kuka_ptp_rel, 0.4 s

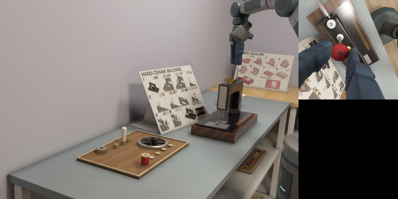R joints 66 38 62 1 87 -85, 285 -576 316, -4 11 -99, -32 94 12, 30. Torso joints 167. Base. Camera 518 1215 521, 10 -97 -23, -99 -12 5

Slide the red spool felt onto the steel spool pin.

PTP_REL {A1 0.68, A2 0.22, A3 0.31, A4 -0.08, A5 -0.52, A6 -0.67}
GRIP(28.1)
